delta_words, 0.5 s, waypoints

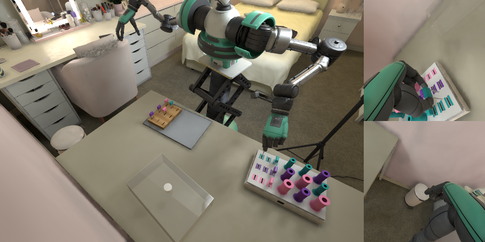R -316 413 1091, 0 100 0, -78 0 -63, 96, tips 15 -12 123, 21 106 124, 4 106 125, -13 107 122, -28 104 102. L 329 586 412, 14 98 -13, 53 4 85, 10, tips 16 -29 124, 16 -64 125, 7 -45 62, -10 -43 56, -22 -41 51. Base. Camera 719, -1 73 69, 100 2 0

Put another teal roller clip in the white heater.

R right 0 L right 33 down 20 near 9 tipaway 0 close 10t501487496i502513496m500500500r499500500l501501501
